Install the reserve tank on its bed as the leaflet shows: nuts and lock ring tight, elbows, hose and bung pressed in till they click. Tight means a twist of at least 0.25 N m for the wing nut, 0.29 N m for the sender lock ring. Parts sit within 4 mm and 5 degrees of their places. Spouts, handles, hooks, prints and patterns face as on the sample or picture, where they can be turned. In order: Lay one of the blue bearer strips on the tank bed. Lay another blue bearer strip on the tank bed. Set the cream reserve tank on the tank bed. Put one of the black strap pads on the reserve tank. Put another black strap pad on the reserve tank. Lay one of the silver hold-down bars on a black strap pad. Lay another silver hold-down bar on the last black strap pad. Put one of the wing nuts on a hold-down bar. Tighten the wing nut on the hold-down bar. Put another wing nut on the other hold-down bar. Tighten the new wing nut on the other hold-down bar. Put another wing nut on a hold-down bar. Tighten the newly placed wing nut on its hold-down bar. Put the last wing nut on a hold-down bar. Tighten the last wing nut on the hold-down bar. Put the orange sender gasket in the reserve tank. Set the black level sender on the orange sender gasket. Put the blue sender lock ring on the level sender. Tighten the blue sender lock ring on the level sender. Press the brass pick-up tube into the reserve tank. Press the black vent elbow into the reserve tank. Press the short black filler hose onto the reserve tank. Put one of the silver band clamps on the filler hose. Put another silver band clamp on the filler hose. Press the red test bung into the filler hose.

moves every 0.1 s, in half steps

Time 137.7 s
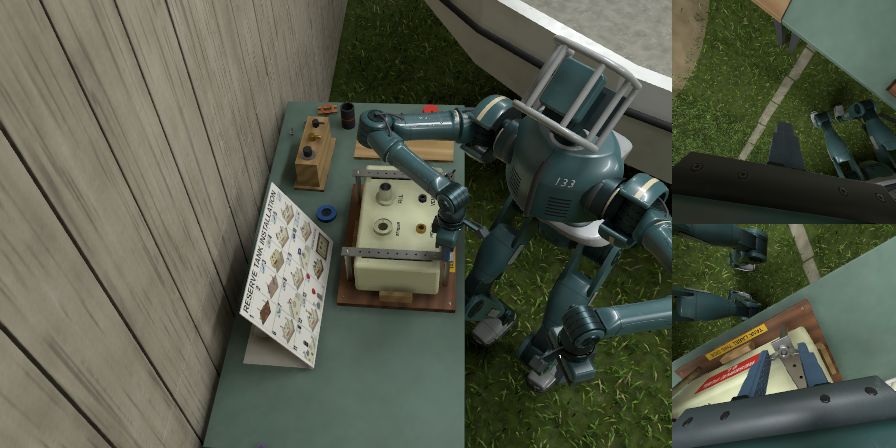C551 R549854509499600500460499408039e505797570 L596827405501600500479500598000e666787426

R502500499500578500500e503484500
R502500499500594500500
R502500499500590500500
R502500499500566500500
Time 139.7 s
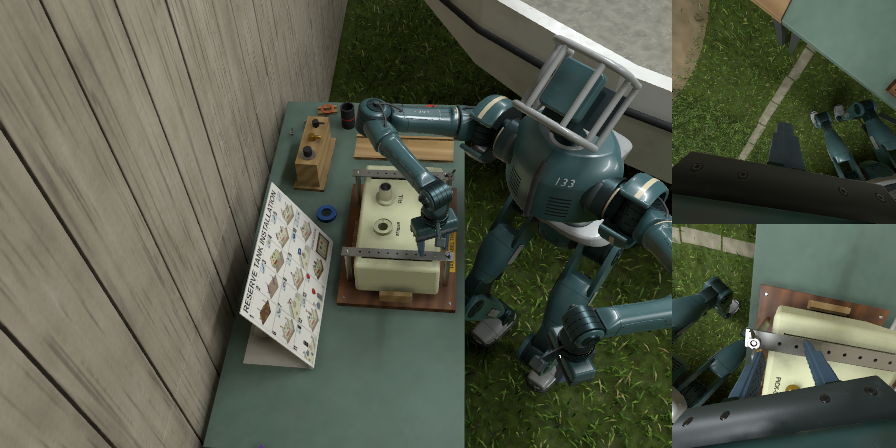C551 R539854512499600500404499471053e504795578 L596827405501600500479500598000e666787426

R551500493500504500500
R539500469500506500500
R522500454500506500500
R497500448499506498500
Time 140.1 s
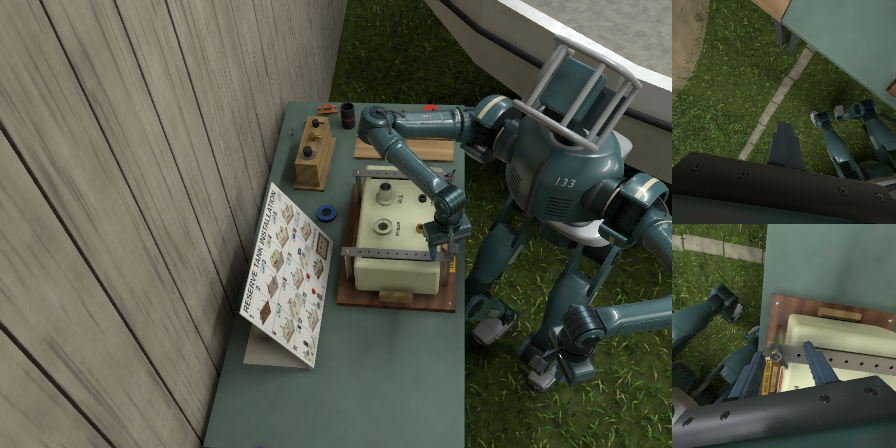C551 R546854506498600500403498475054e506794569 L596827405501600500479500598000e666787426

R475500456500506500500
R457500481500506500500
R449500507500506500500
R457500532500506500500
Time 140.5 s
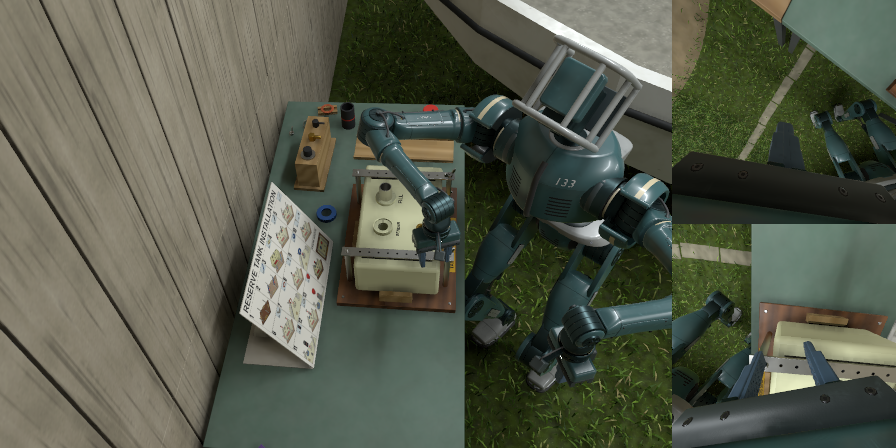C551 R538854503499600500402499480054e506795569 L596827404501600500479500598000e666787426

R475502549500506500500
R501502553500506500500e496496549
R523500548500506500500
R543500524500504500500
